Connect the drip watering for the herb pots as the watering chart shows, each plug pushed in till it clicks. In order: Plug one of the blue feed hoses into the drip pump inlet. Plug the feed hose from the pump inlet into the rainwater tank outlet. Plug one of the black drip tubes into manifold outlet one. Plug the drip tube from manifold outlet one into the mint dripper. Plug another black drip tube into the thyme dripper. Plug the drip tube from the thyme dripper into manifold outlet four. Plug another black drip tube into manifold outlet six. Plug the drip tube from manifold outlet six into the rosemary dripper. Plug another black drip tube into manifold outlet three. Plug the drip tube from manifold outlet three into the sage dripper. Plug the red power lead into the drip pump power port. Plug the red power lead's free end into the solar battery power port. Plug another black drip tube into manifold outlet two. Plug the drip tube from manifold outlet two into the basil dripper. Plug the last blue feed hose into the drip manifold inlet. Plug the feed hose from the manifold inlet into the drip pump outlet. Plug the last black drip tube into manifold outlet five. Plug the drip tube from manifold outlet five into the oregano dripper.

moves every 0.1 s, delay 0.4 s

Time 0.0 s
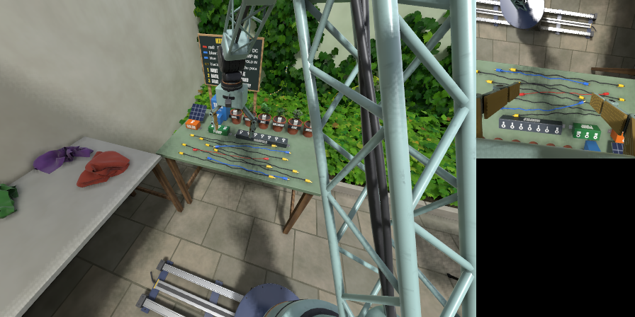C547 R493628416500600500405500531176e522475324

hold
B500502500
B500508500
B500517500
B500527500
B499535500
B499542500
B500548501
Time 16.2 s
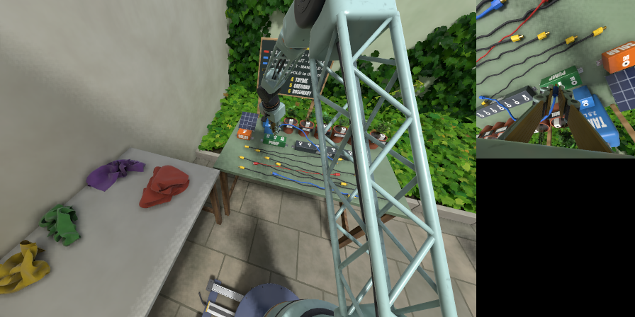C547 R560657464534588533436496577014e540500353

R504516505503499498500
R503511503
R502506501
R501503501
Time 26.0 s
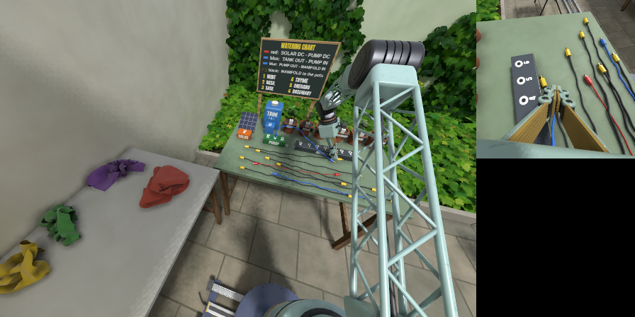C547 R654685429538586467436499423000e596537369

R497502489
R496503486
R496503486
R496502486
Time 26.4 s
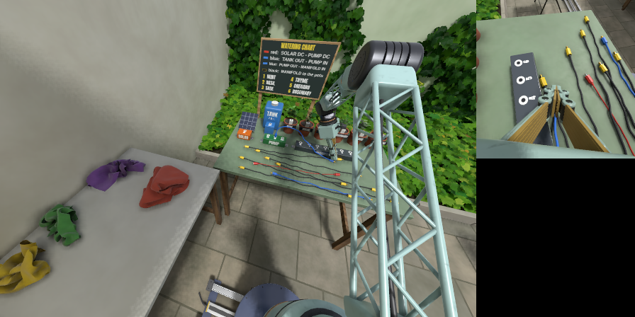C547 R654685428538587468436500423000e596536368

R497503486
R499503490
R500502496
hold
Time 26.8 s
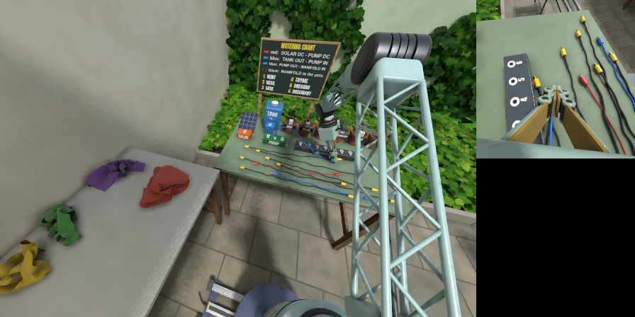C547 R652685424539587469436501423000e595532367

hold
hold
R501491499499500500514
R499479501499500500520
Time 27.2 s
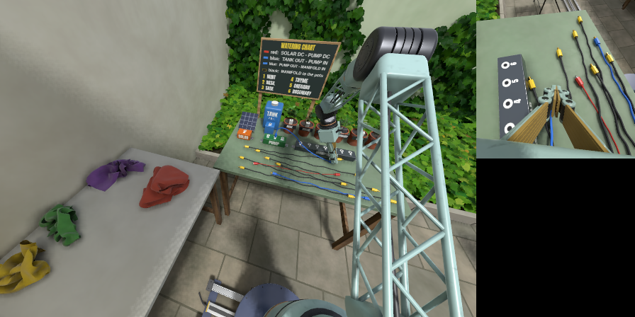C547 R652685421539587469436501423000e595530366

R492467509
R484465519500500500519
R477469526
R476476527
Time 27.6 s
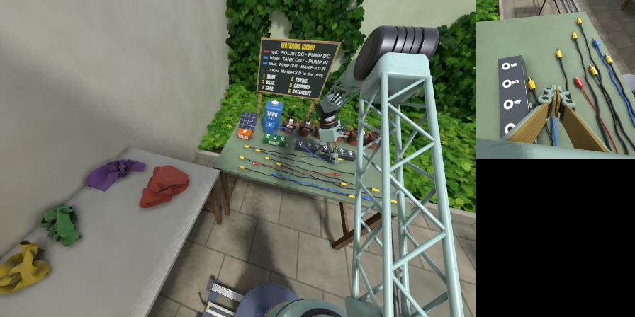C547 R652681421539587468436500423007e594527365

R479484523
R486489516
R492494510
R495498506
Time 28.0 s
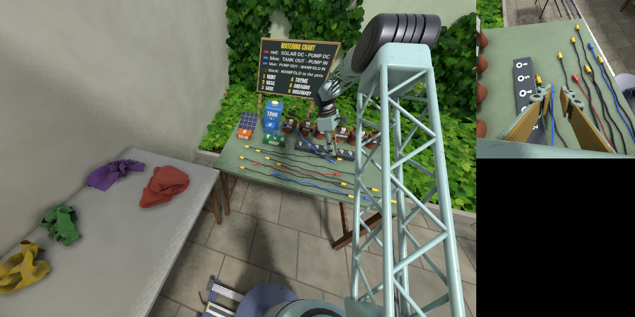C547 R643668430538587469437500423026e588524365

R497499503
hold
hold
hold
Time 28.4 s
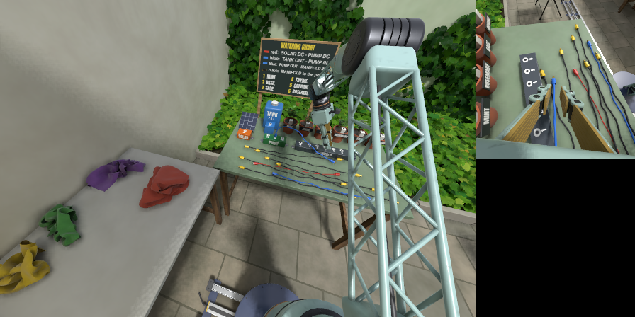C547 R639664435539587468436500423026e585525366

R500500500
hold
hold
hold
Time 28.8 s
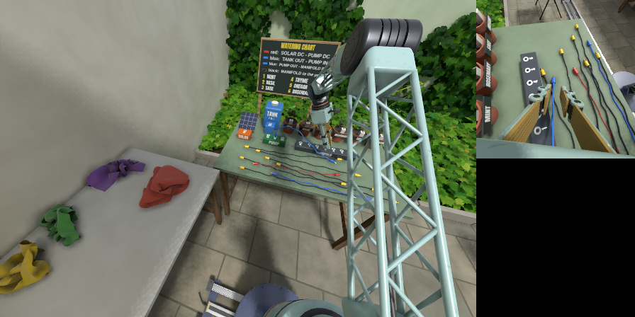C547 R638664436539587468436500423026e584526366

hold
hold
hold
hold
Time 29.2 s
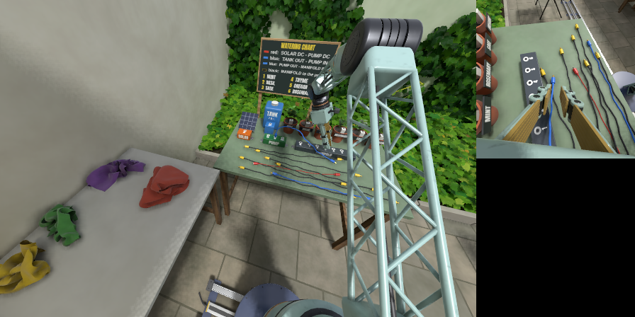C547 R638664436539587468436500423026e584526367

hold
hold
hold
hold
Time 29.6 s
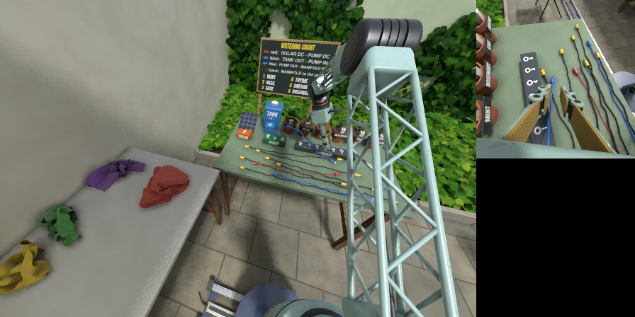C547 R638664436539587468436500423026e584526366

hold
hold
R500500501500498500500
R500500501500496500500
R500499501500495500500
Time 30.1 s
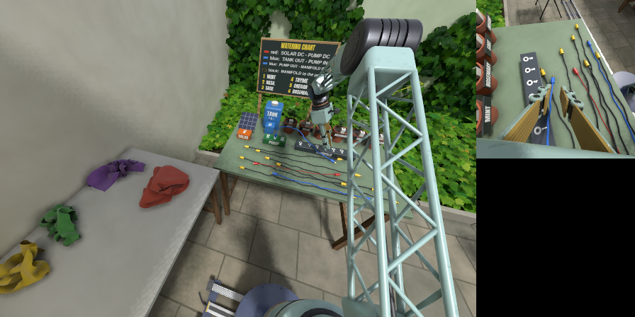C547 R638664436539587468436500423026e584526366

R501499501500495500500
hold
R501500501500498500500
hold
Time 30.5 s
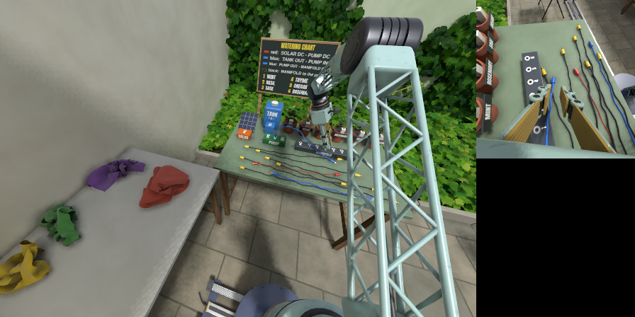C547 R638664436540587470440500420026e584525366

hold
hold
R508507496498500497474
R517516490496501493500
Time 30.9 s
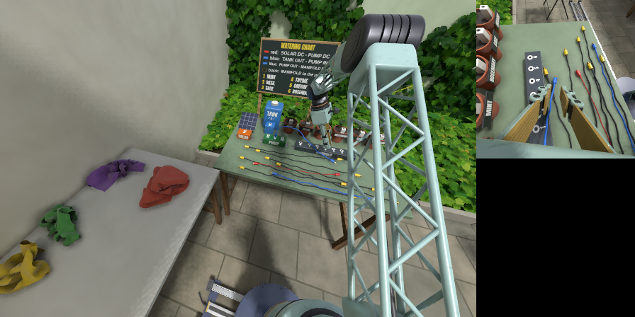C547 R639664436541587471443500418026e583524366

R525526485493501490500
R528529483491501487500
R525531487492501488500
R519530492494501490500
R511523496
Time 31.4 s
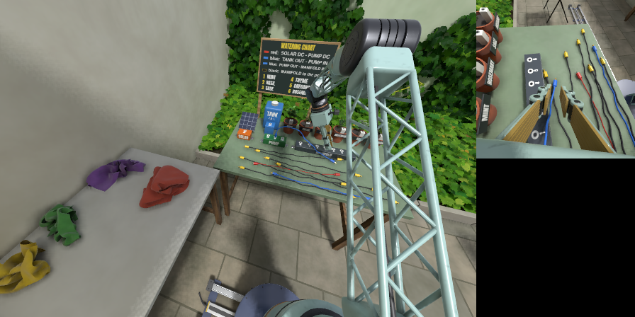C547 R643669434546583468442500418014e585531369

R505518500499499497500
R501511500
R500507501
hold
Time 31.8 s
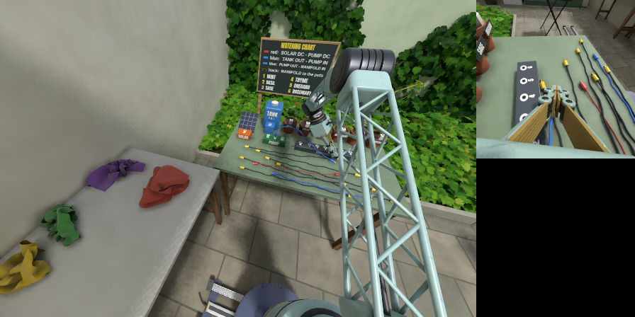C547 R652680429555573459441499420000e586544374

R500502499
R499502495
R497502491
R497502488
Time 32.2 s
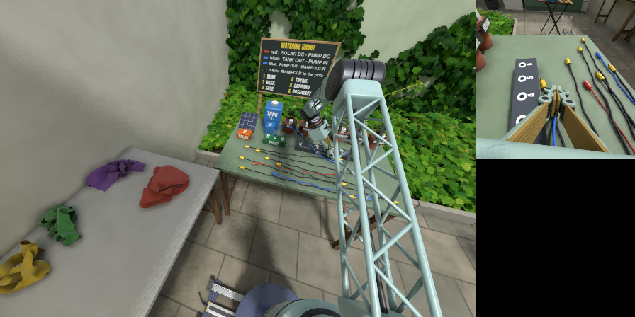C547 R653685429557571458441500419000e586549376

R497503488
R498502488
R498503488
R499503492
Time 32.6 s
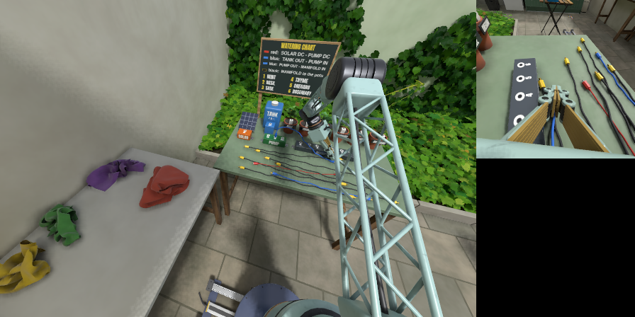C547 R653685427557571459441500419000e586547376

hold
hold
hold
hold
